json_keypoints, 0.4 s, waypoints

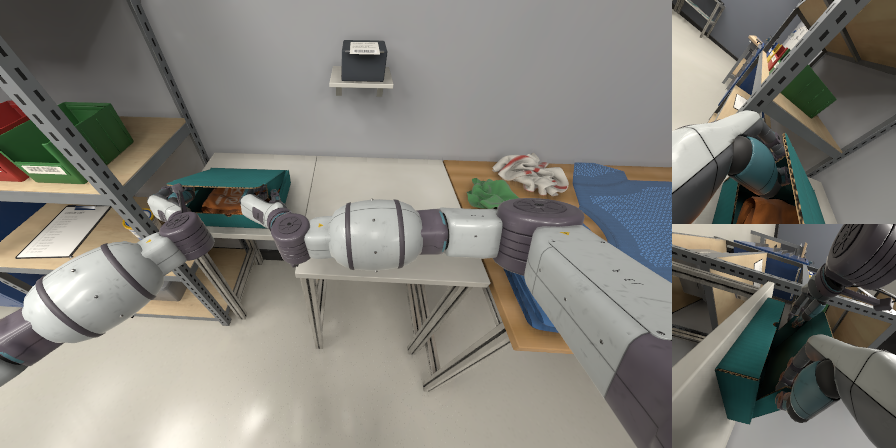R 765 191 107, 96 -7 -27, 11 98 14, 0, tips 22 50 151, 30 67 153, 6 69 153. L 782 438 110, 97 -2 -26, 0 -100 10, 0, tips 23 -51 151, 31 -68 153, 6 -70 155. Base. Head 0 48. Camera 216 0 584, 67 0 -74, 0 -100 0
{"right": {"points": [650.0, 199.0, 139.5, 764.2, 181.3, 105.7, 766.4, 201.0, 108.5], "thumb": [22.4, 49.9, 151.4], "index": [29.6, 66.9, 152.9], "middle": [5.9, 69.3, 153.4]}, "left": {"points": [666.0, 440.9, 141.1, 782.0, 428.4, 111.1, 781.9, 448.3, 109.1], "thumb": [22.9, -51.4, 150.9], "index": [30.8, -68.3, 153.5], "middle": [5.6, -70.4, 154.5]}, "base": [0.0, 0.0, 0.000], "head": [0.000, 0.839]}

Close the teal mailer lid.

{"right": {"points": [649.3, 199.1, 130.4, 764.3, 181.3, 99.6, 766.4, 200.9, 102.5], "thumb": [24.4, 63.9, 146.4], "index": [29.6, 57.9, 149.9], "middle": [5.9, 65.8, 151.9]}, "left": {"points": [663.8, 440.6, 130.5, 780.6, 429.0, 103.8, 780.4, 448.9, 101.8], "thumb": [24.5, -70.6, 142.7], "index": [29.3, -54.1, 147.7], "middle": [6.1, -62.5, 150.9]}}
